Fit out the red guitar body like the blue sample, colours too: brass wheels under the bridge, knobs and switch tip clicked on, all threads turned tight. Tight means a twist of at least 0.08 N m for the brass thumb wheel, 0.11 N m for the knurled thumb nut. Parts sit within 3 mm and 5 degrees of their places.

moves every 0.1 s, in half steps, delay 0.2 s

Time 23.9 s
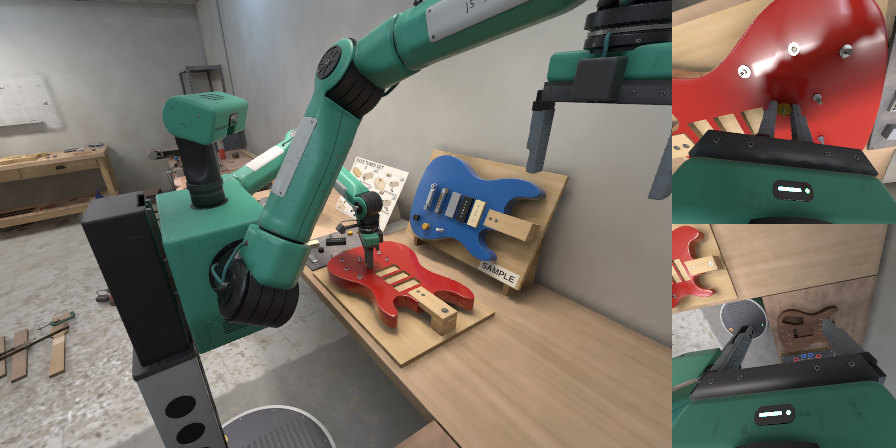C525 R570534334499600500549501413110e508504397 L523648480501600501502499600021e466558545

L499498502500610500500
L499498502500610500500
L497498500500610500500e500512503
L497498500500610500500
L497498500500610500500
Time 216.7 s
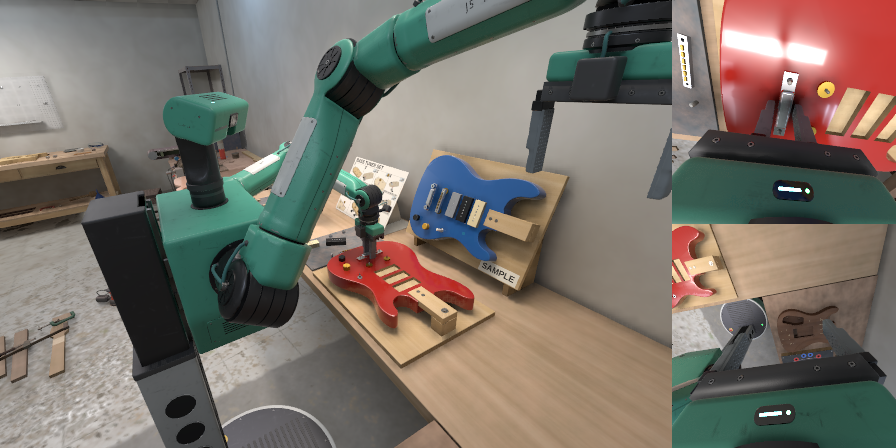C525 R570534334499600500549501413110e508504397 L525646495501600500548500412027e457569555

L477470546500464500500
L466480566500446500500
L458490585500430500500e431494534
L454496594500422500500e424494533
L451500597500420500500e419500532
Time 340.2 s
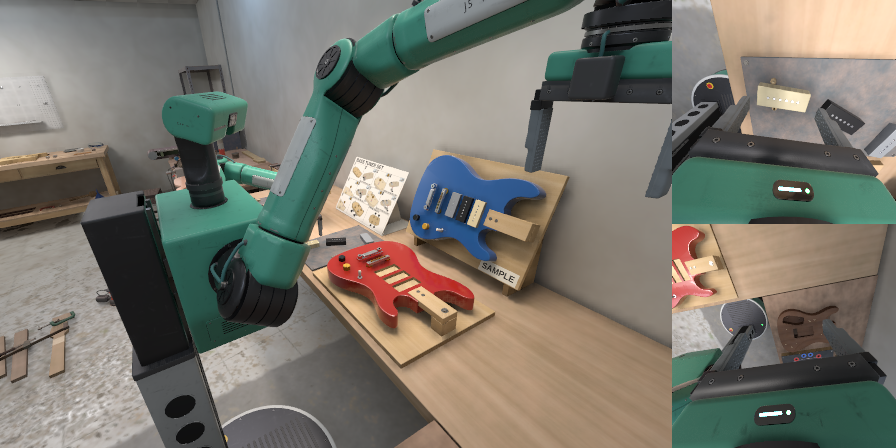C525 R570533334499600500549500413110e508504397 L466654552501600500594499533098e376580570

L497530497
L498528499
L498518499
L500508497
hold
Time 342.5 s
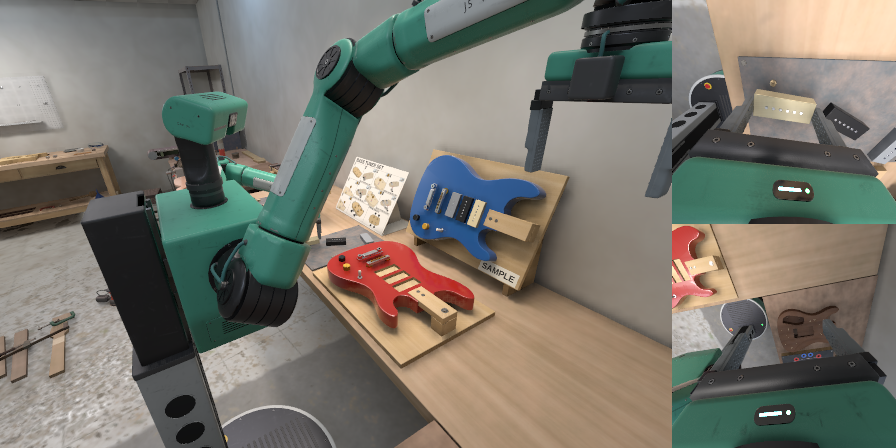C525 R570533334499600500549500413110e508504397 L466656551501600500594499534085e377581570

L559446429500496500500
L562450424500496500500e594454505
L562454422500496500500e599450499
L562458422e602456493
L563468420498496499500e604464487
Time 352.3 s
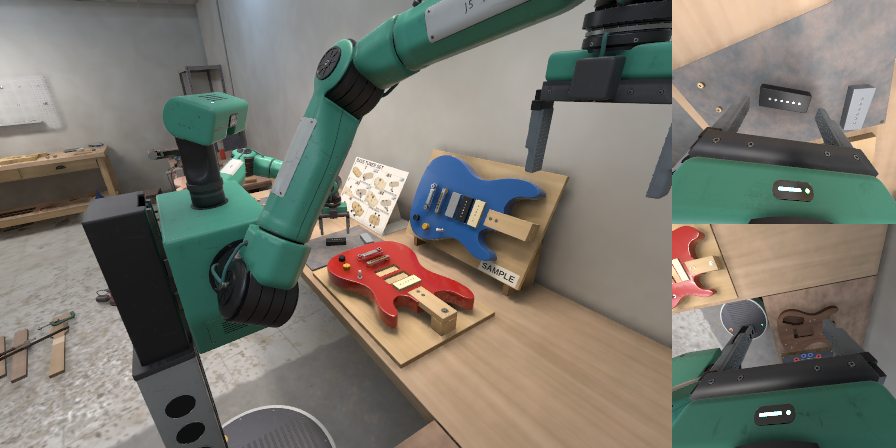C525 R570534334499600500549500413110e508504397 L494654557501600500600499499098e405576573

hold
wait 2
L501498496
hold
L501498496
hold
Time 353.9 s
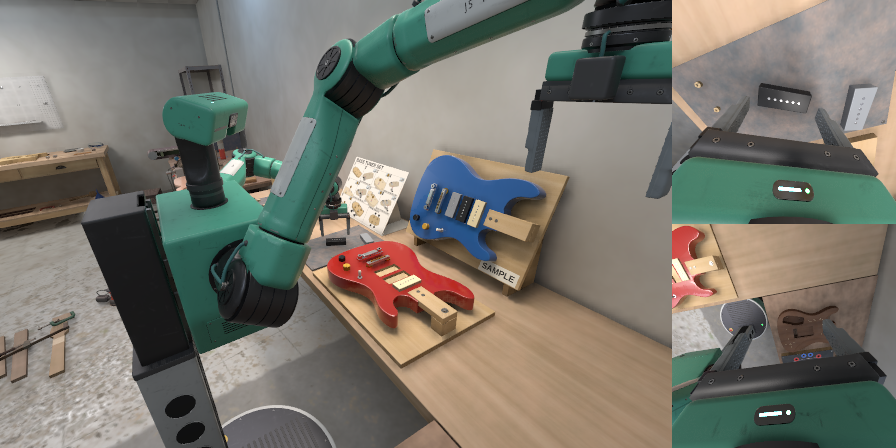C525 R570534334499600500549500413110e508504397 L495655556501600500600499499098e405576573

L498528499
L498520499
L498508499
hold
hold
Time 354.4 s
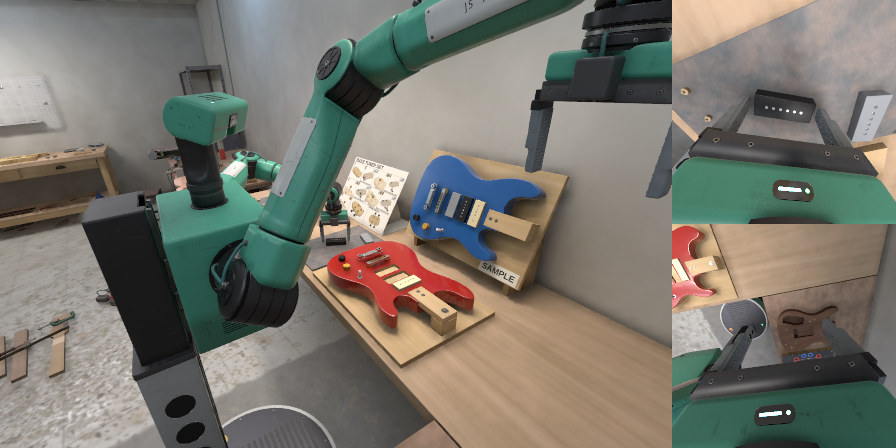C525 R570534334499600500549500413110e508504397 L495662556501600500600499499098e407579573

L500498497500500500460
L500498497500500500460
L498498499500500500460
L498498499500500500490
L498498499500500500490
L498498499500500500490
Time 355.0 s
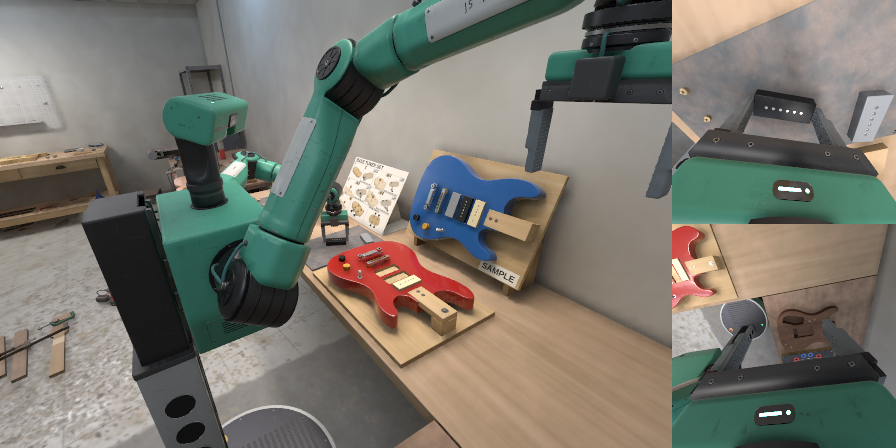C525 R570534334499600500549500413110e508504397 L495662556501600500600499499085e407579573

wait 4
L500484497
L501466496e504484498
L505446488500498500500e501478498
L510434475500494500500e511472496
L521428453500490500500
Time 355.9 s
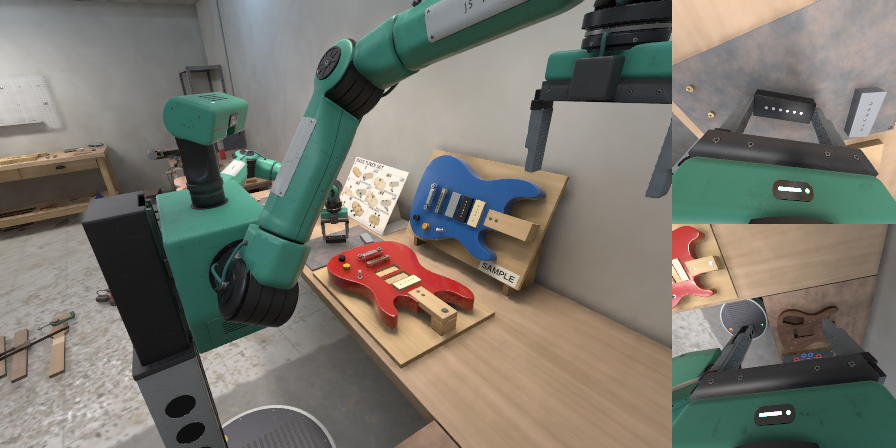C525 R570533334499600500549500413110e508504397 L495658556501600500600499500085e406578573

L534428434500488500500
L540434424500486500500
L541442419500486500500
L542456415500486500500
L545468410500486500500e577470478
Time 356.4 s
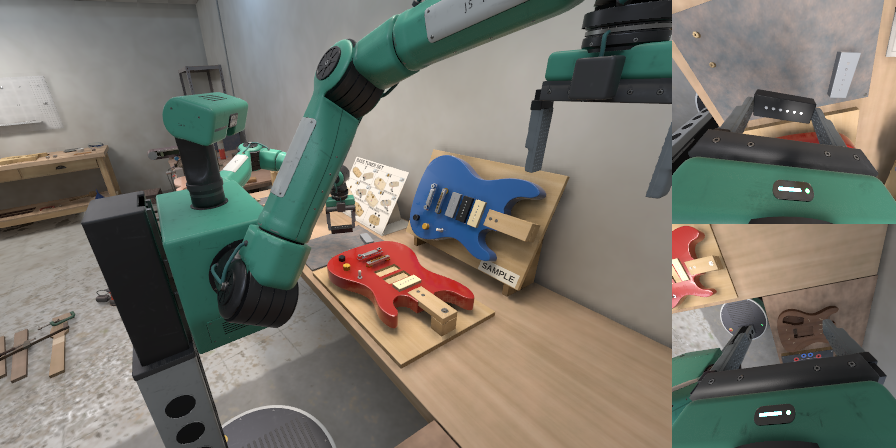C525 R570534334499600500549500413110e508504397 L503640541501600500599499510085e414570571

L546480406500486500500e584474474
L549490406500486500500e588482469
L548496405498486499500e586486465
L548496405498486499500e586486459
L548496405501486498500
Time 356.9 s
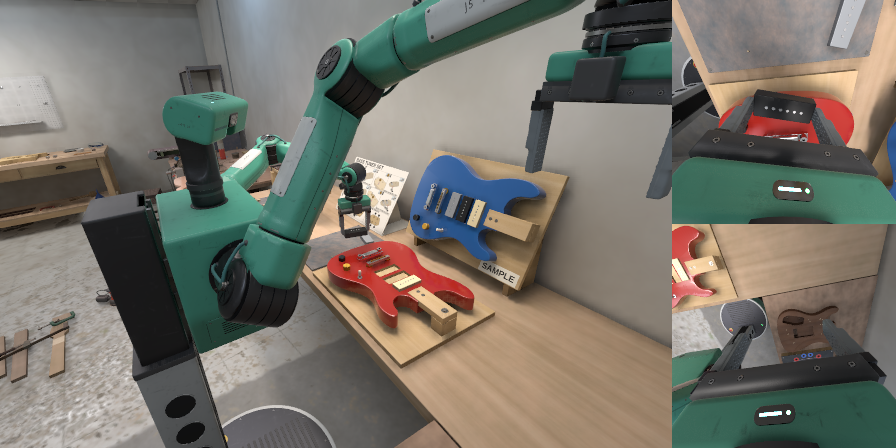C525 R570534334499600500549500413110e508504397 L515634516500600500597500524085e435563565

L546496403501486498500
L548494405498486499500
L548496405498486499500e581494440
L548498405500486500500e579492433
L548496405500486500500
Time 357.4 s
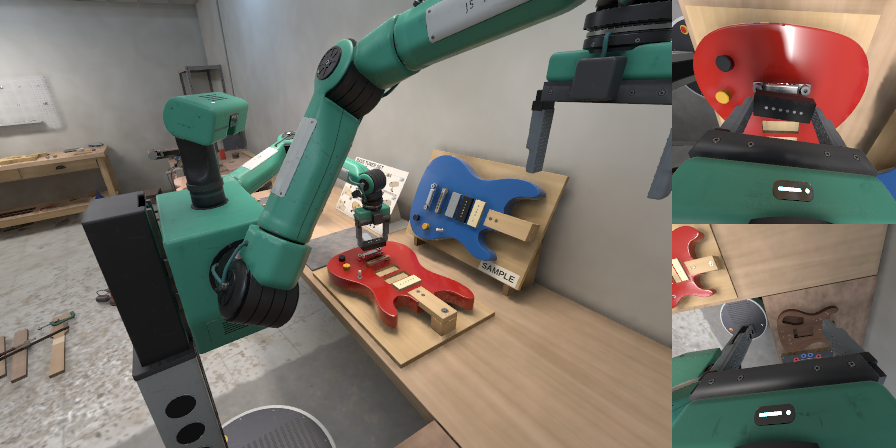C525 R570534334499600500549500413110e508504397 L529634490500600500593500537085e458560552

L545496408498486499500
L540500417500488497500
L530508439
L518512463500498500500
L506514484
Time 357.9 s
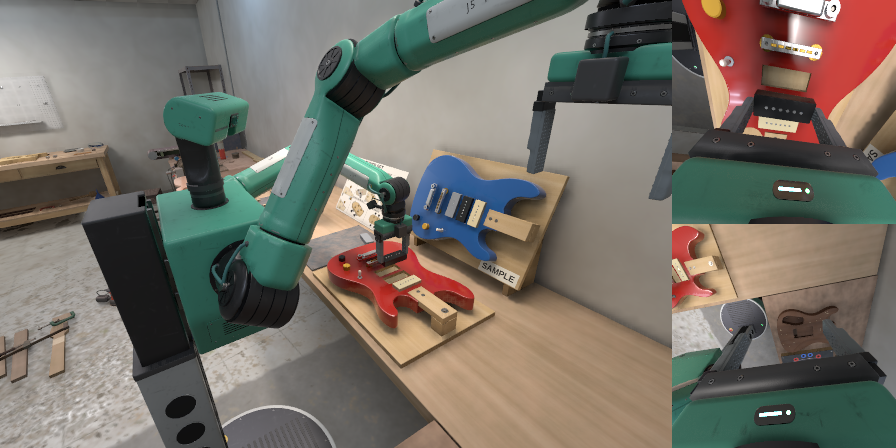C525 R570534334499600500549501413110e508504397 L541634466500600500588499547085e477559533

L500512497
hold
hold
hold
hold
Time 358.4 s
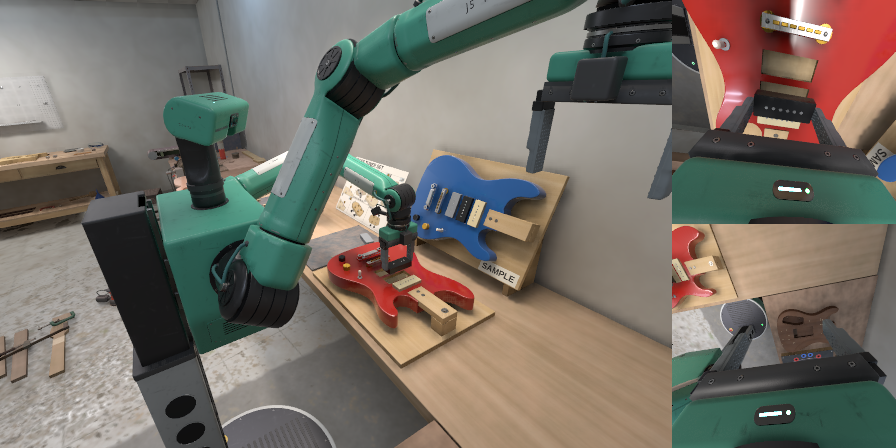C525 R570534334499600500549501413110e508504397 L543637463500600500588500548085e481561529

L496498502
hold
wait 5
L496498502
hold
L496498502
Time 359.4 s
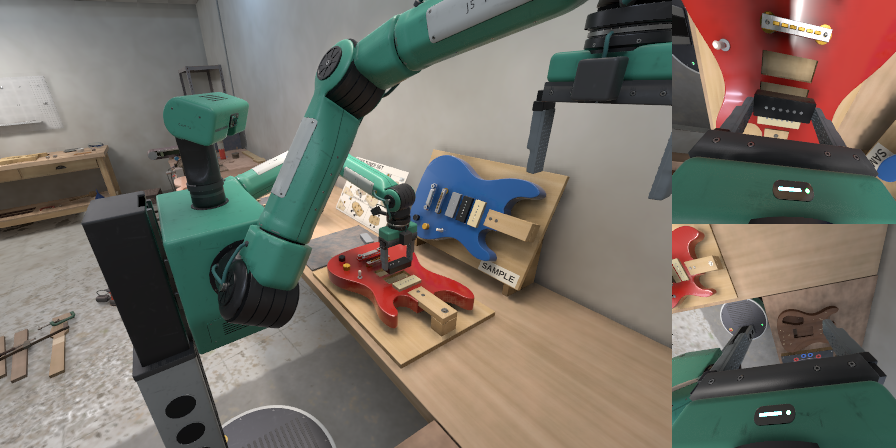C525 R570534334499600500549501413110e508504397 L543637463500600500588500548085e481561529

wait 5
L497504500
L497510500500500497500
L497520500
L497526500
L497526500
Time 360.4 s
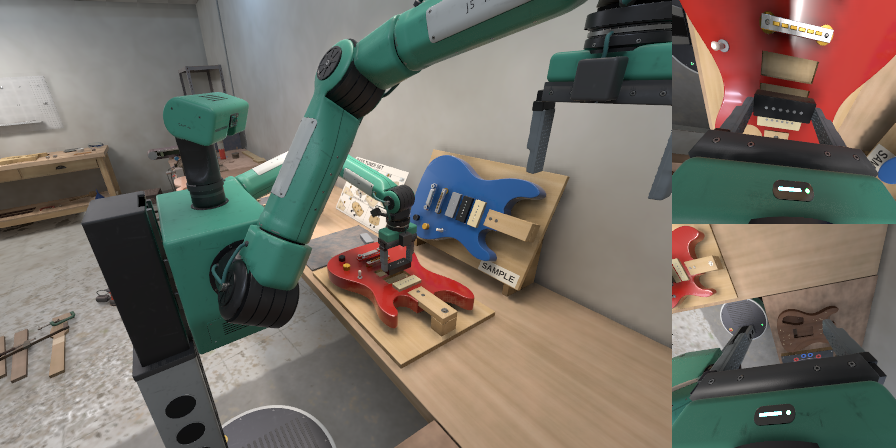C525 R570534334499600500549501413110e508504397 L543639463501600500588499548085e481562529

L497520500
L497512500e504502495
L497508500e504502495
L497506500
L497506500
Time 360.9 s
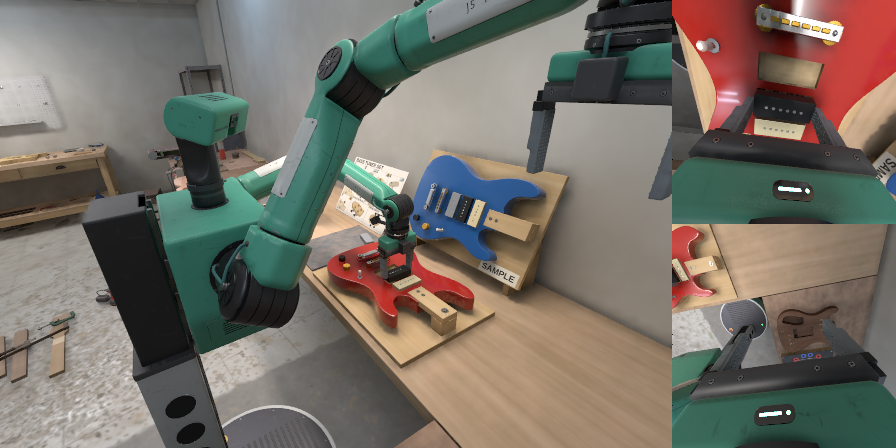C525 R570534334499600500549501413110e508504397 L543645463501600500588499548085e482565529

hold
hold
hold
L497504500
L497508500
L497506500
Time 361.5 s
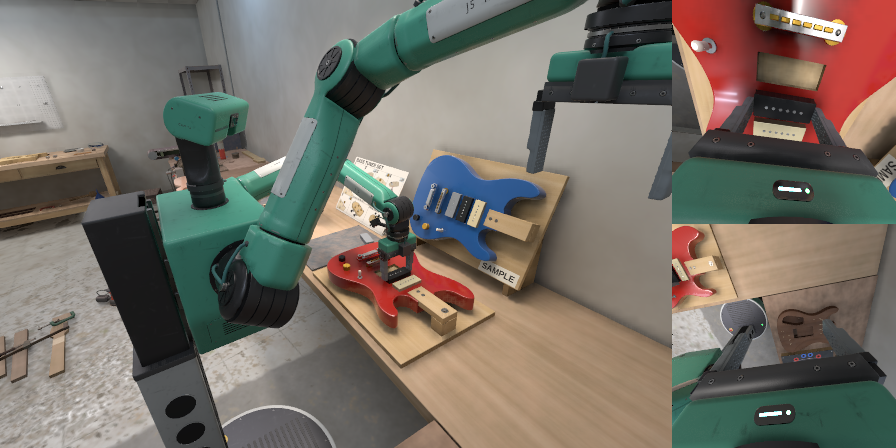C525 R570534334499600500549501413110e508504397 L543647463501600500588499548085e482565529

hold
hold
L497500500500500500510
hold
hold
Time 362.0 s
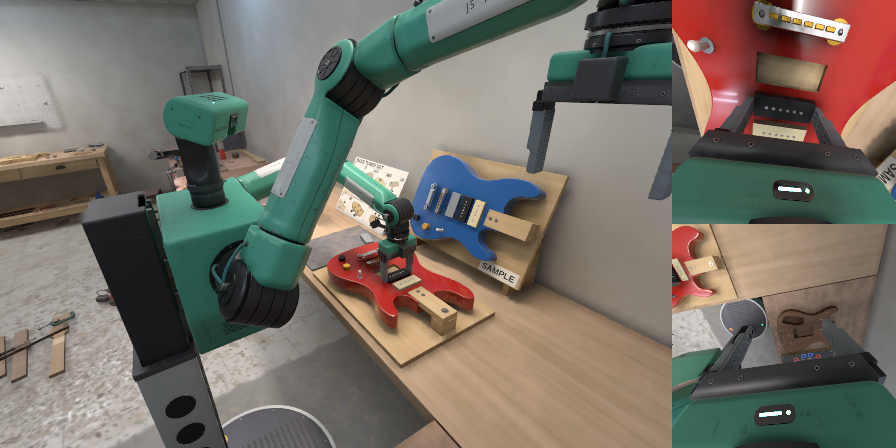C525 R570534334499600500549501413110e508504397 L543648463501600500588499548085e483566529

hold
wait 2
L496484502
L497468503500498500503
L497458510500496500500
L495456522500492500500
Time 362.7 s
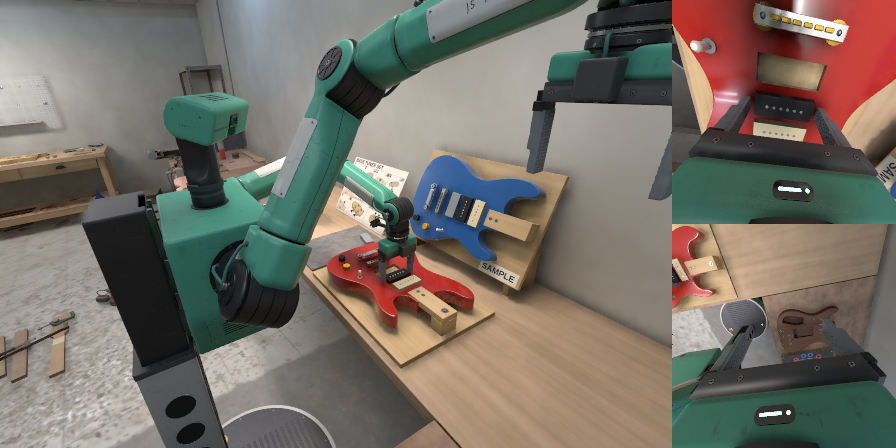C525 R570534334499600500549501413110e508504397 L543646463501600500588499548095e482566529

L489466548500482500500
L484480570498472499500
L483490590498466499500
L481496601500462500500e448492553
L479498604502460501500
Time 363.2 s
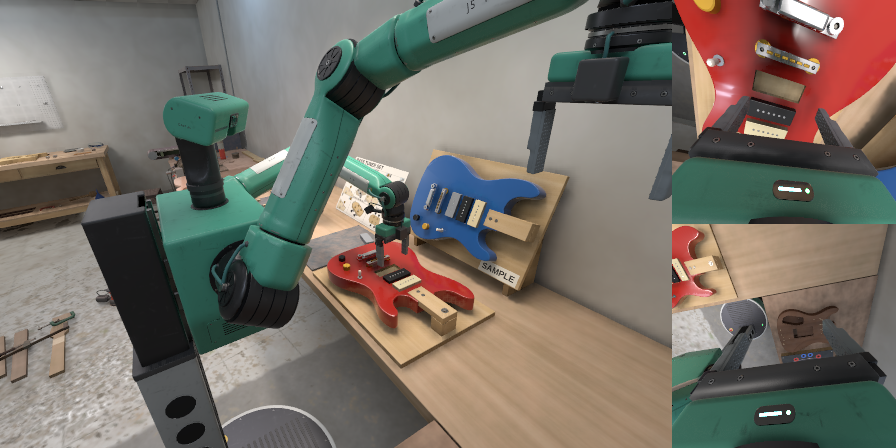C525 R570534334499600500549501413110e508504397 L541638475501600500579499562098e476561536

L479498604500460500500
L479498604500460500500
L480498606500460500500
L482500604500460500500
L480500603500460500500e455502530
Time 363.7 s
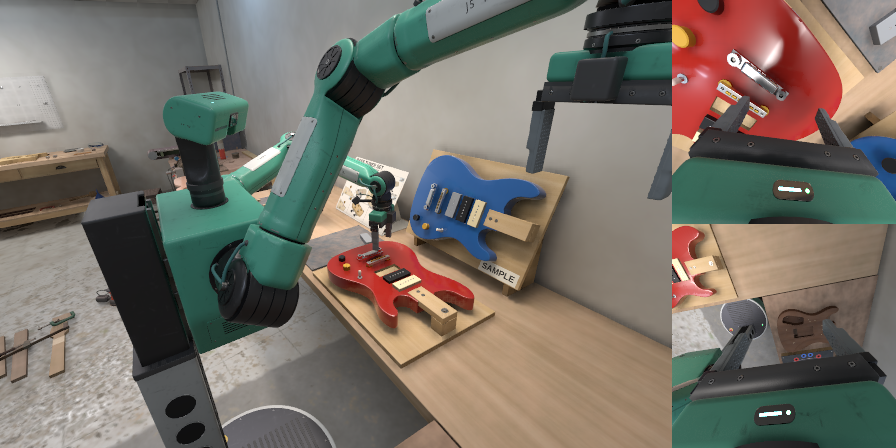C525 R570534334499600500549501413110e508504397 L536638503501600500550500587098e460560550

L480498603502460501500
L480498603502460501500
L480500603500462500500
L482502604500462500500
L482508597500462500500
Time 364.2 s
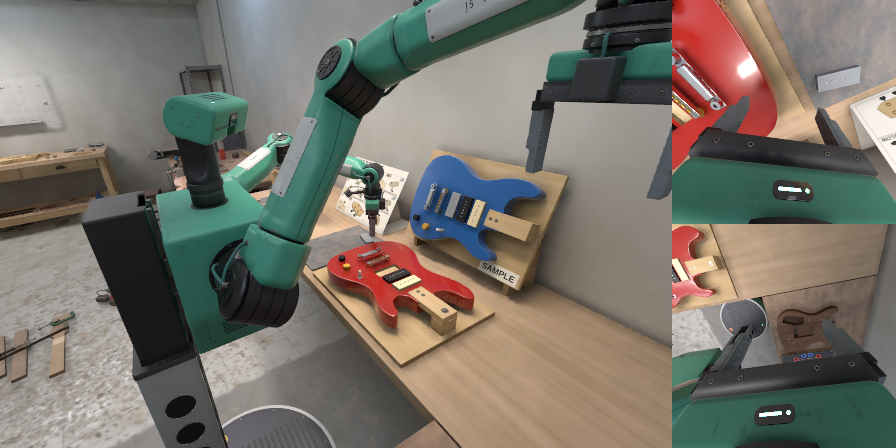C525 R570534334499600500549501413110e508504397 L532638532501600500514500599098e446561560

L484518588500464500500e480512512
L487536569503468500500
L489550548503474500500
L492554525500482500500
L496546507500490500500
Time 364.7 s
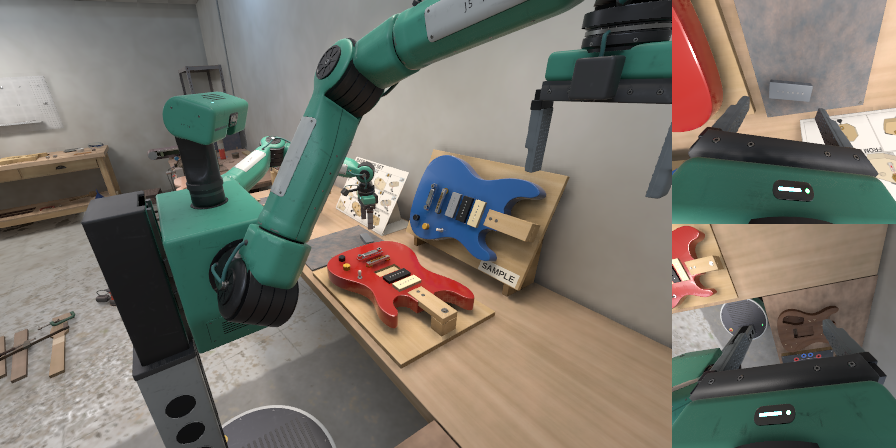C525 R570534334499600500549500413110e508504397 L528644555501600500481500598098e437565564

L500532497
L500516497
hold
L498500499
hold
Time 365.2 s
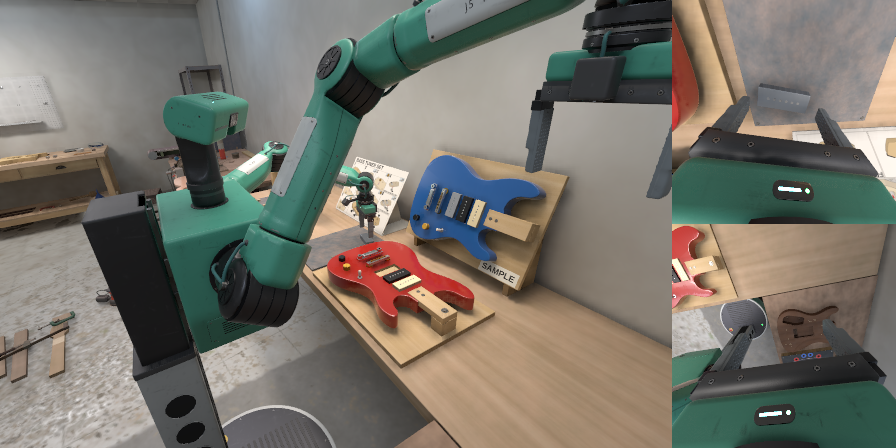C525 R570534334499600500549500413110e508504397 L528654557501600500475500597098e438570565

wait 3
L500496497
hold
L500498497
hold
hold
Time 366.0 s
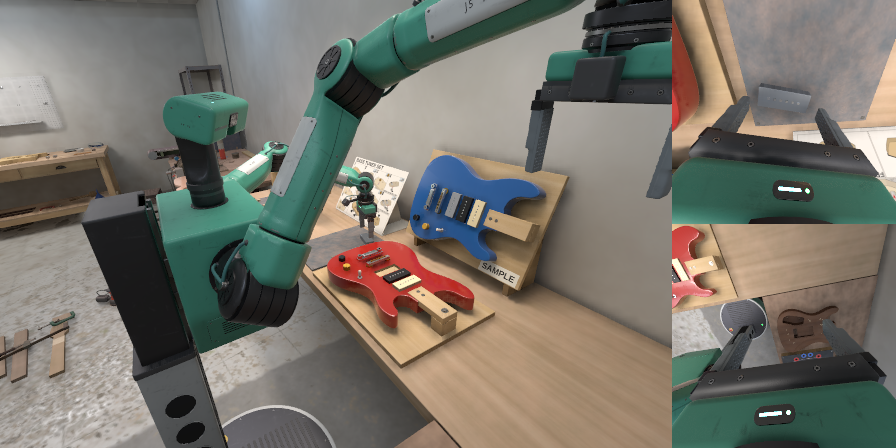C525 R570534334499600500549500413110e508504397 L528654557501600500475500597098e439570565

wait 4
L498504499
L498514499
L498524499
L498532499
L498528499
L498518499
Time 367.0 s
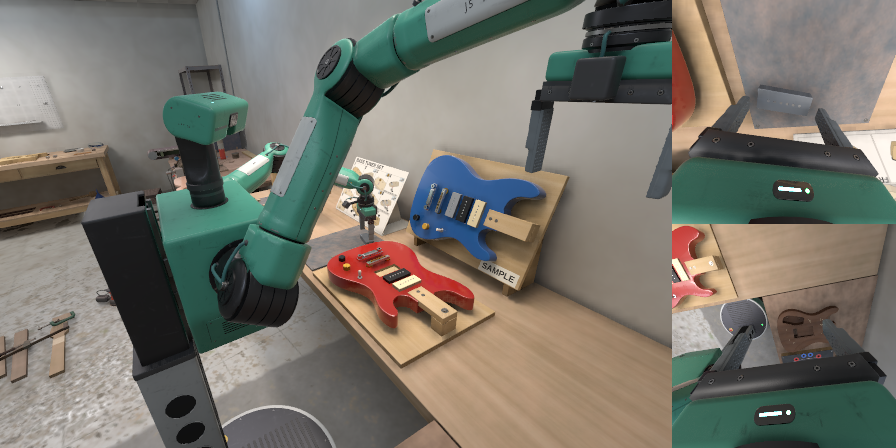C525 R570534334499600500549500413110e508504397 L528657557501600500475500597098e439572565

L497508497
L497502497
hold
hold
L498498499500500500460
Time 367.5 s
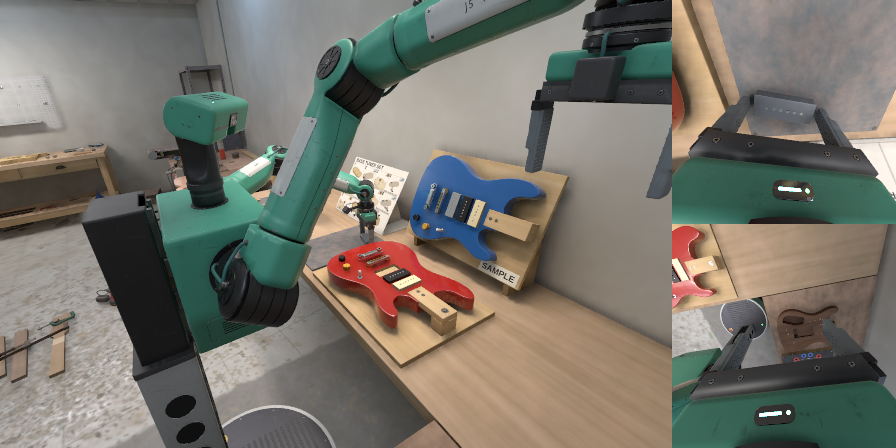C525 R570534334499600500549500413110e508504397 L528662557501600500475500597098e440574565

L498498499500500500460
L498498499500500500460
L498498499500500500490
L498498499500500500490
L498498499500500500490
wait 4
L498482499
L498464499500502500500
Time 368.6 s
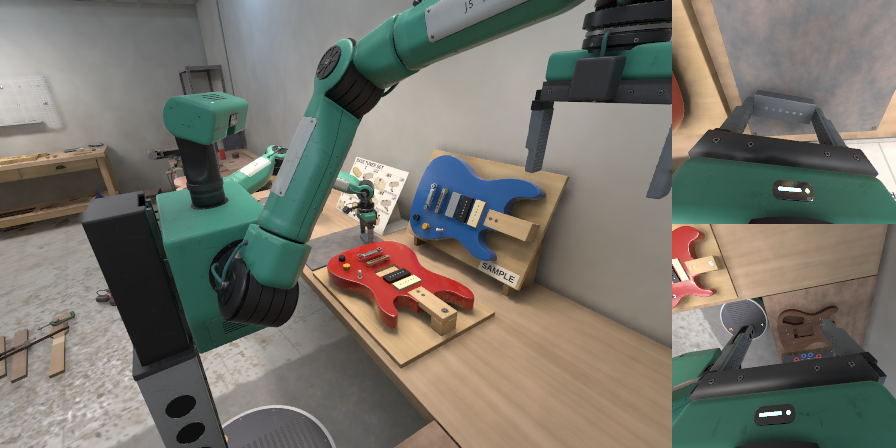C525 R570534334499600500549500413110e508504397 L528662557501600500475500597085e440574565

L500436497501512498500e494472498
L501416493501520498500e493464496
L500412484500526500500e498460493
L501420470500532500500e501468493
L504438451500534500500e508476491
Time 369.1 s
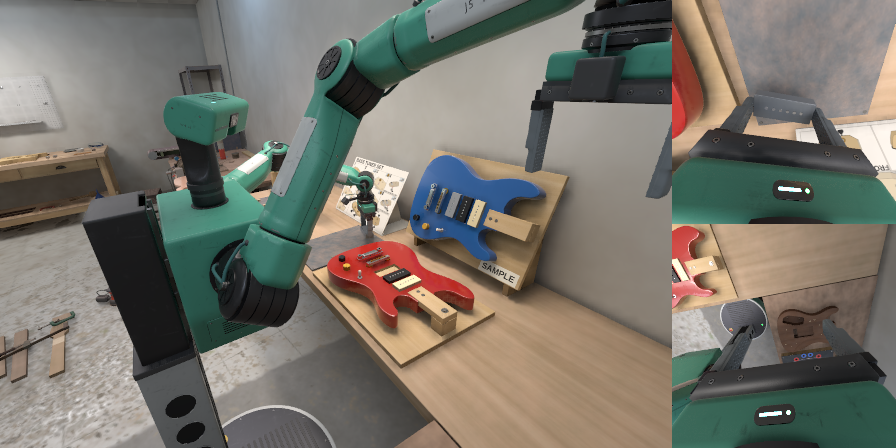C525 R570534334499600500549500413110e508504397 L528650557501600500483500599085e438568565

L507454435500532500500
L509470417500536500500
L509480401500540500500
L511490392500542500500
L512494391500544500500e551490472
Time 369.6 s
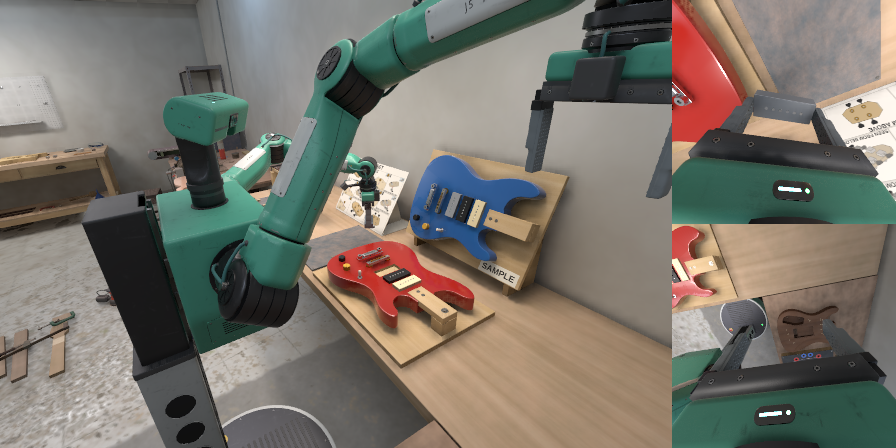C525 R570534334499600500549500413110e508504397 L530635542501600500514500599085e439561563

L511496392500544500500
L510494391500544500500
L510496391500544500500
L511496392500544500500
L511496392500542500500e560498456
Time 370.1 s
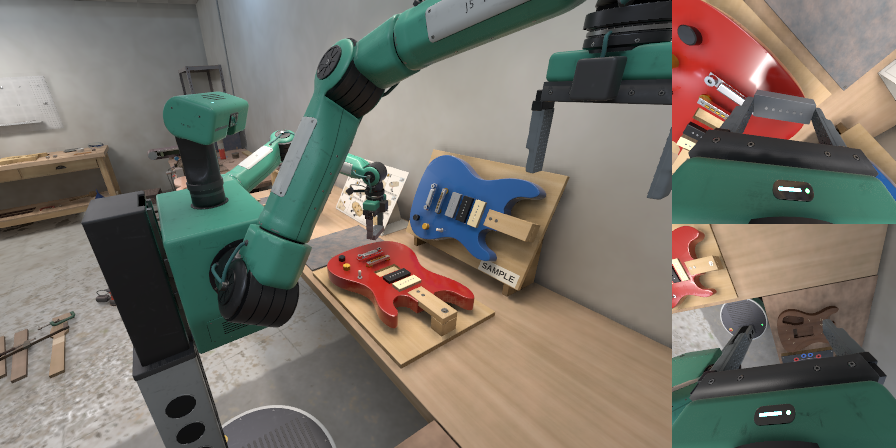C525 R570534334499600500549501413110e508504397 L533634513501600501553499585085e452559556

L510496394498542499500e558496452
L510496397498540499500e556500451
L508500405500534500500e554502451
L506506430500522500500
L502512457500510500500
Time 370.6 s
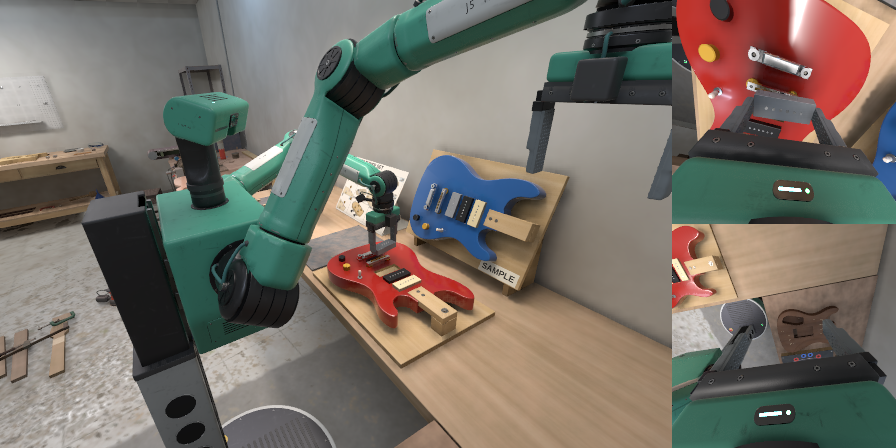C525 R570534334499600500549501413110e508504397 L536634484501600500582499557085e467558544

L500514482
L498512496
L496506502498500499500
hold
hold
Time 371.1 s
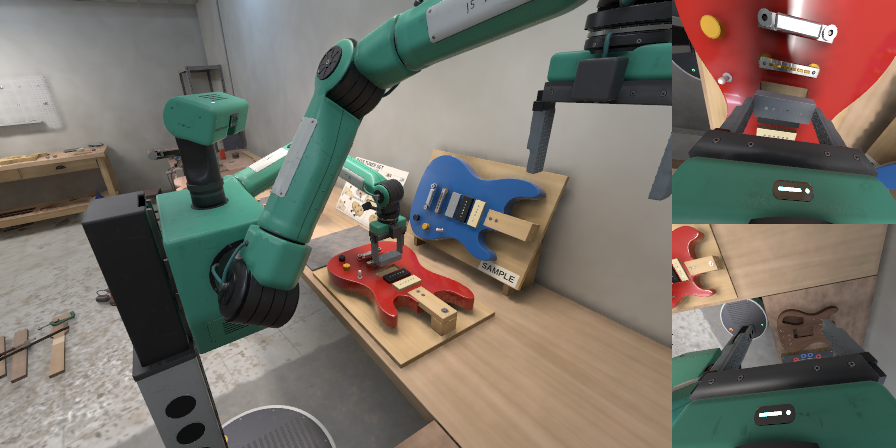C525 R570534334499600500549501413110e508504397 L537637473501600501588499548085e474559537

hold
hold
hold
L497498503
hold
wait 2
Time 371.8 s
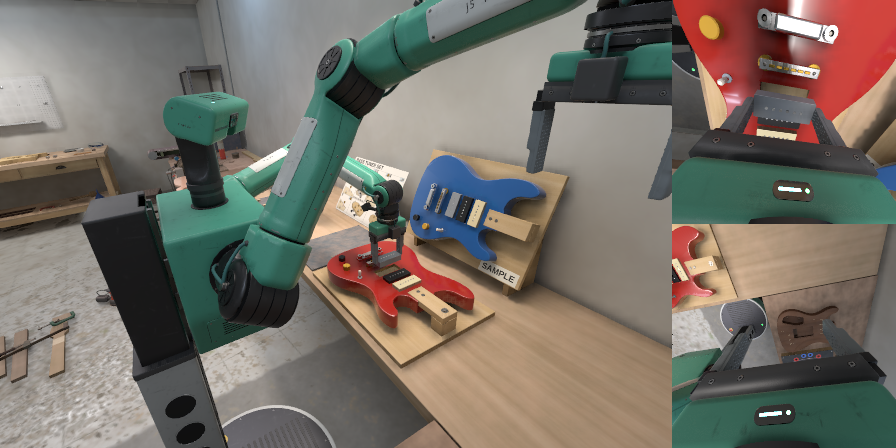C525 R570534334499600500549501413110e508504397 L537637473501600500588499548085e473559538

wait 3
L497504500
L497512500499500502500
L496520499
L496526499
L497526500
L497520500
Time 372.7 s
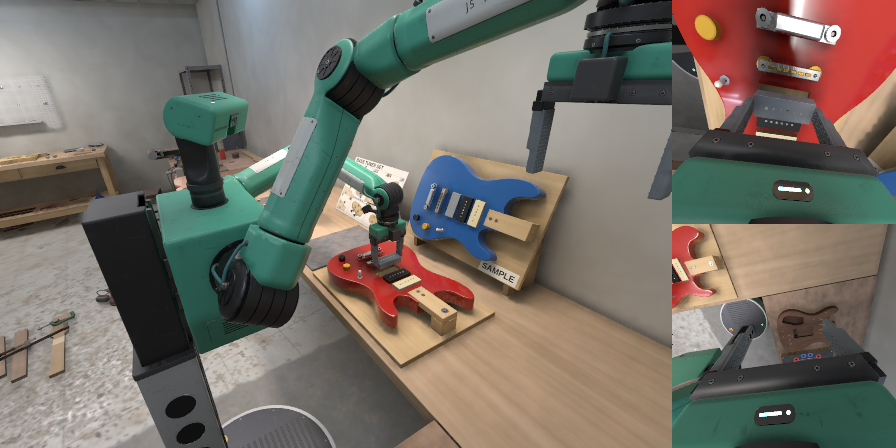C525 R570534334499600500549501413110e508504397 L537640473500600500588500548085e474561538

L497512500
L497508500
L497508500
L497506500
L497502500
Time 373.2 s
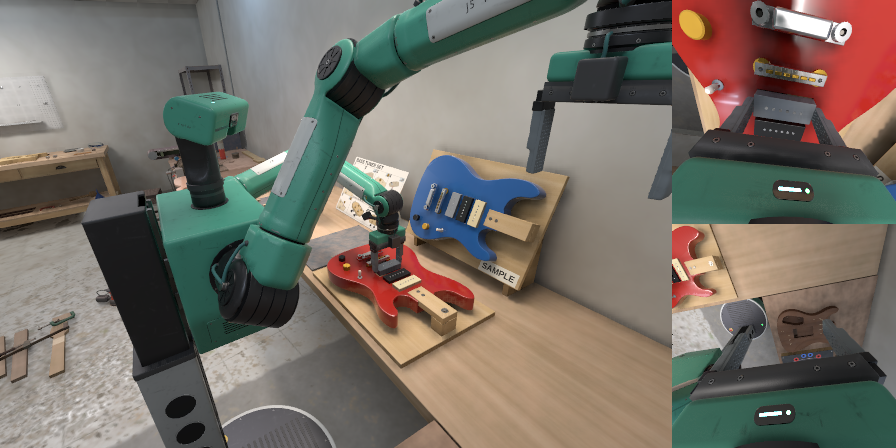C525 R570534334499600500549501413110e508504397 L537646473500600500588500548085e475564538

hold
hold
L497504500
L497510500
hold
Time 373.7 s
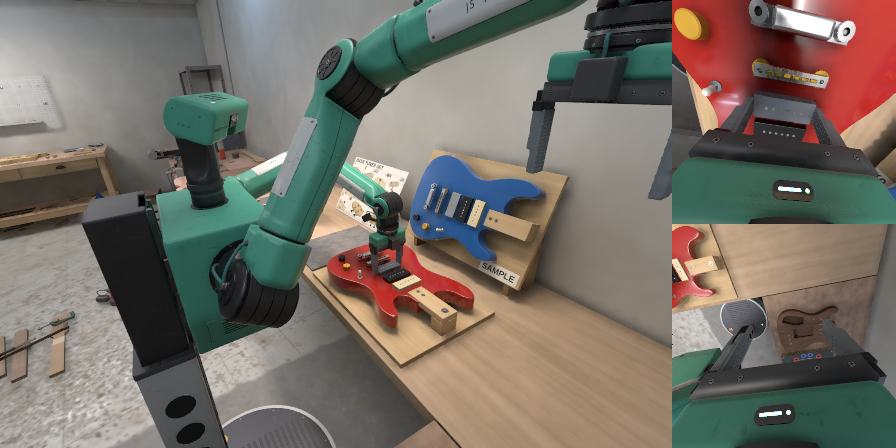C525 R570534334499600500549501413110e508504397 L537647473500600500588500548085e475565538

hold
L498500499500500500510
hold
L497500500
hold
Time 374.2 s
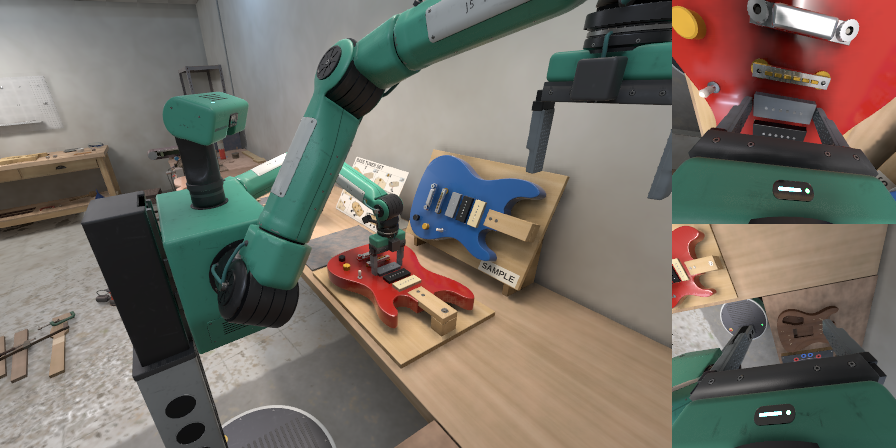C525 R570534334499600500549501413110e508504397 L537648473500600500588500548095e475566538

hold
hold
L497484500
L499468502
L497450500
L494440501
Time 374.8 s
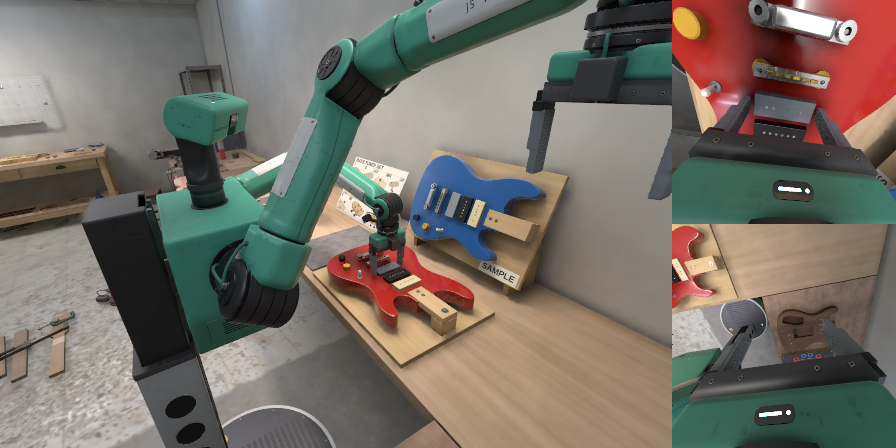C525 R570534334499600500549501413110e508504397 L537647473500600500588500548095e475565538

L489434501e486464501
L485432503
L475430502
L466428503
L461424507
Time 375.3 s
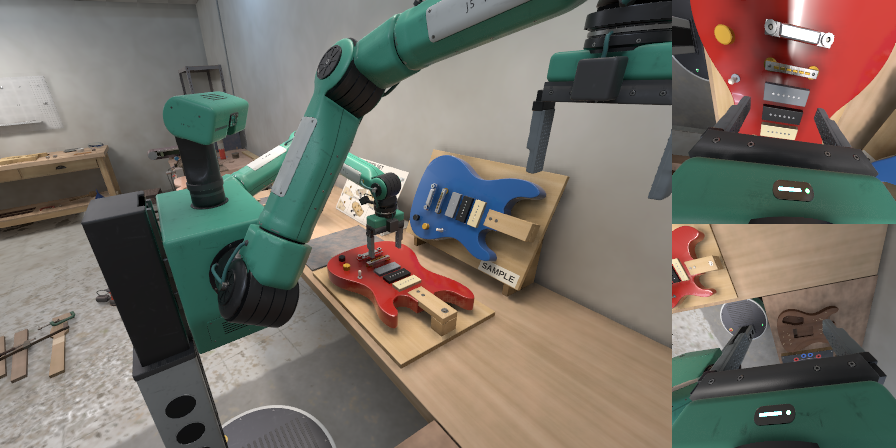C525 R570534334499600500549501413110e508504397 L535630474500600500588500548095e471557539

L459424505
L466440503
L477462502
L489482501
L496494502
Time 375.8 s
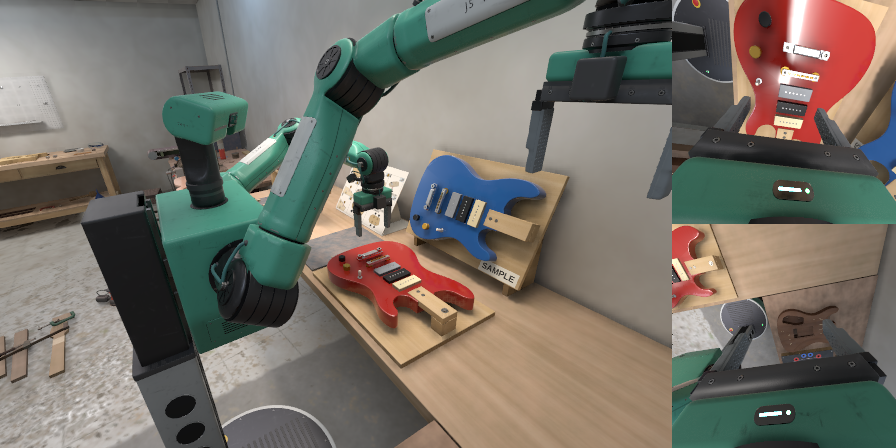C525 R570534334499600500549501413110e508504397 L526612475501600500588500548095e463547542

hold
hold
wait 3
L496500499
hold
hold
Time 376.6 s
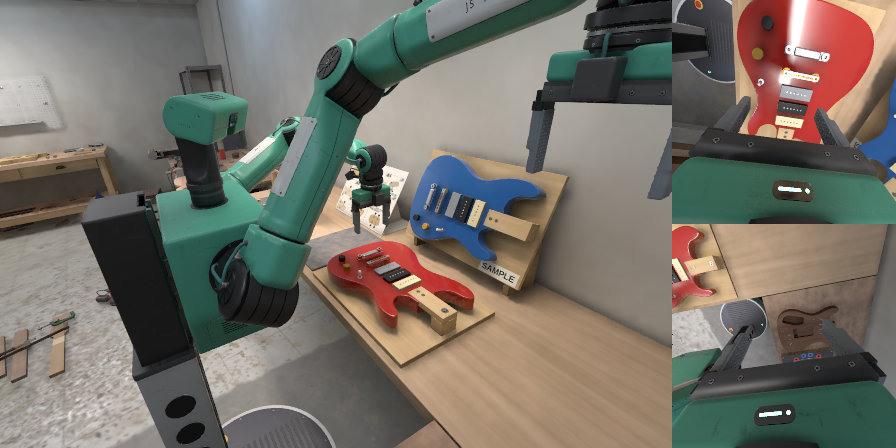C525 R570534334499600500549501413110e508504397 L525611475500600500588500548095e462546543

hold
hold
hold
hold
hold
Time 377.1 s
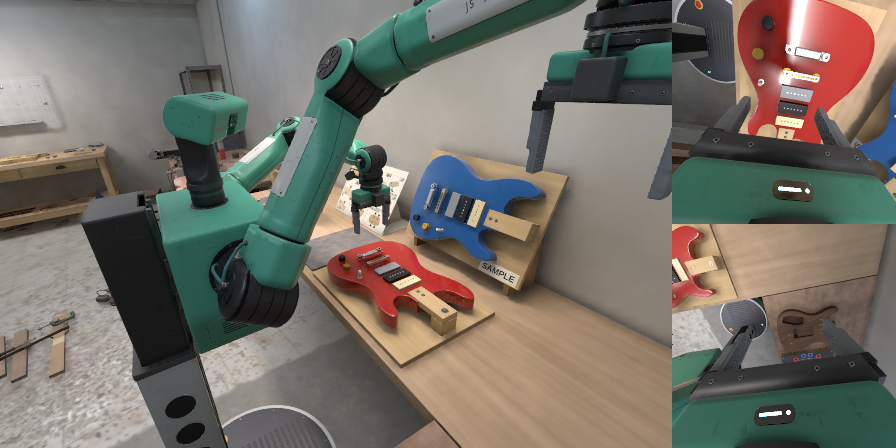C525 R570534334499600500549501413110e508504397 L525611475500600500588500548095e462546543

hold
hold
hold
hold
hold
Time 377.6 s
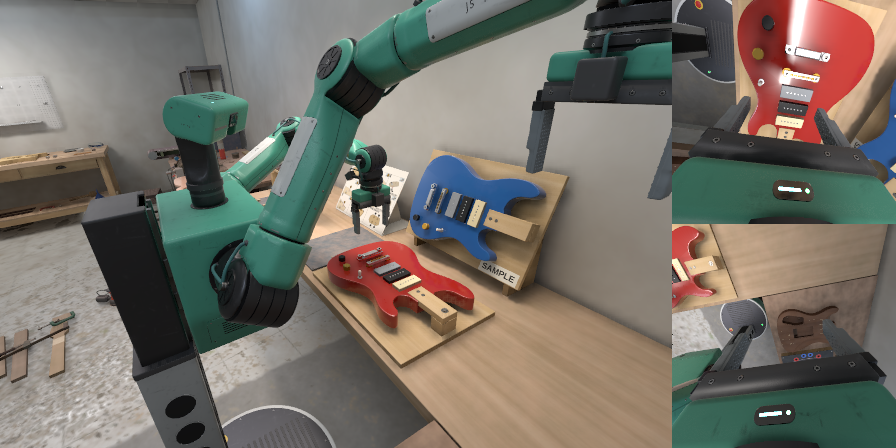C525 R570534334499600500549501413110e508504397 L525611475500600500588500548095e462546543

done
